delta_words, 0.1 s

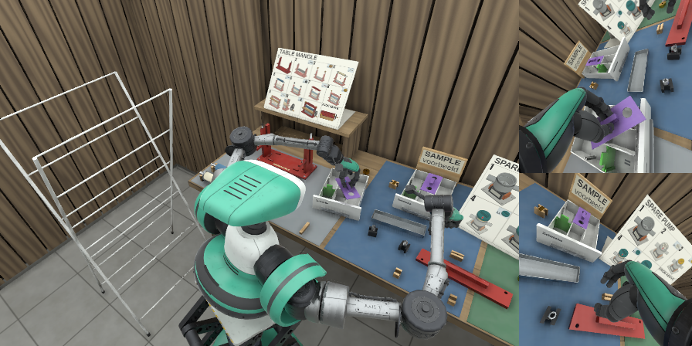R 551 895 740, 0 100 -1, 82 0 57, 40, tips 15 19 125, 24 74 125, 6 74 125, -10 40 66, -22 39 59. L 298 889 981, 0 100 0, -98 0 -18, 7, tips 15 -34 124, 24 -56 126, 6 -57 126, -10 -42 56, -22 -42 51. Base. Camera 1022, -4 63 77, 100 7 0

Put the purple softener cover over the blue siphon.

R right 0 close 1t500500500i500499500m500499500r500501499l500500500 L right 7 up 1 away 30 cw 10 close 7t501487496i499506498m500506497r500500500l501501501
